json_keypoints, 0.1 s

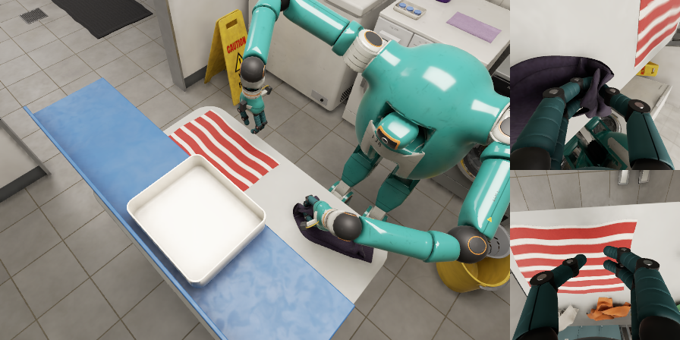R 393 -395 973, 0 0 -100, 1 100 0, 24, tips 0 -21 145, 12 20 147, -12 20 147. L 456 -74 873, -25 -60 -76, -30 -70 65, 0, tips 0 11 146, 12 -6 145, -12 -5 146. Base. Camera 929 112 1809, -41 -37 -83, -69 72 2
{"right": {"points": [392.7, -394.5, 1093.0, 393.0, -416.7, 973.0, 393.4, -372.5, 973.0], "thumb": [0.0, -21.1, 145.2], "index": [11.5, 20.4, 146.9], "middle": [-11.5, 19.9, 146.8]}, "left": {"points": [486.3, -2.2, 964.3, 453.0, -80.9, 879.5, 459.0, -66.9, 866.5], "thumb": [0.0, 11.3, 146.0], "index": [11.5, -5.8, 145.5], "middle": [-11.5, -5.3, 146.0]}, "base": [0.0, 0.0, 0.000]}

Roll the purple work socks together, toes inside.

{"right": {"points": [392.8, -394.6, 1092.7, 393.0, -416.9, 972.7, 393.4, -372.6, 972.6], "thumb": [0.0, -21.4, 145.6], "index": [11.5, 20.3, 147.0], "middle": [-11.5, 20.1, 146.9]}, "left": {"points": [489.7, 12.1, 953.4, 455.4, -75.2, 877.9, 460.5, -62.4, 863.5], "thumb": [0.0, -22.2, 125.1], "index": [11.5, 17.5, 132.5], "middle": [-11.5, 19.1, 132.4]}, "base": [0.0, -0.1, 0.000]}
